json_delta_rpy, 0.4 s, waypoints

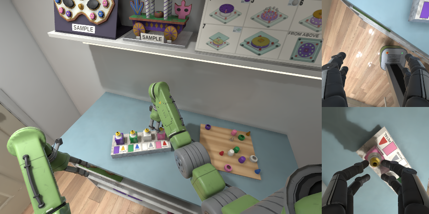R 591 -82 142, -1 3 -100, -77 64 2, 26, tips 19 -21 146, 18 21 147, -18 21 147, -18 -20 146. L 396 334 166, 0 0 -100, 0 -100 0, 126, tips 18 74 147, 18 -74 147, -18 -74 147, -18 74 147. Base. Head -10 45. Camera 114 -13 780, 70 -12 -71, -17 -99 0

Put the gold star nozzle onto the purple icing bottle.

{"right": {"position": {"x": -2.3, "y": -5.5, "z": 14.2}, "rotation": {"roll": -0.3, "pitch": 0.1, "yaw": -0.3}, "thumb": {"thumb_x": 0.0, "thumb_y": -0.6, "thumb_z": 0.0}, "index": {"index_x": 0.0, "index_y": 0.1, "index_z": -0.1}, "middle": {"middle_x": 0.0, "middle_y": 0.2, "middle_z": 0.0}, "ring": {"ring_x": 0.0, "ring_y": -0.1, "ring_z": -0.1}}, "left": {"position": {"x": 0.1, "y": 0.0, "z": -0.1}, "rotation": {"roll": 0.0, "pitch": -0.1, "yaw": 0.0}}, "base": {"forward": 0.1, "left": 0.1, "turn_left": 0.0}}
